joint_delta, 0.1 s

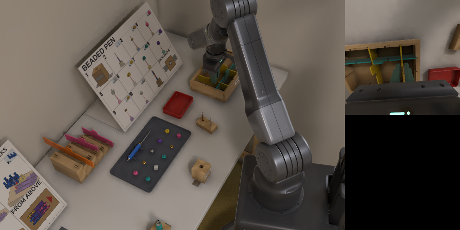R joints 54 52 82 0 46 144, 319 -472 820, 0 0 -100, 32 95 0, 11. Torso joints 446. Base. Camera 143 755 2069, 18 -62 -76, -98 -21 -6

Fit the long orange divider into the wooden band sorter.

R499480498500521501500 B500500500
